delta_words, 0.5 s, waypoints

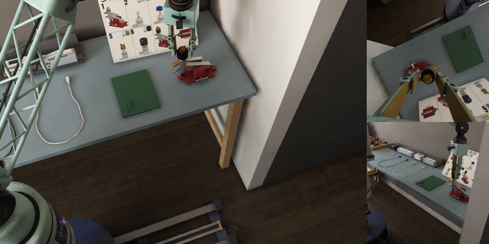R -19 1036 1019, 0 100 0, -97 0 23, 56. Base. Camera 1210, -1 84 54, 100 1 0

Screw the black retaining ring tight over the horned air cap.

R up 21 tipaway 0 open 40 B500500500
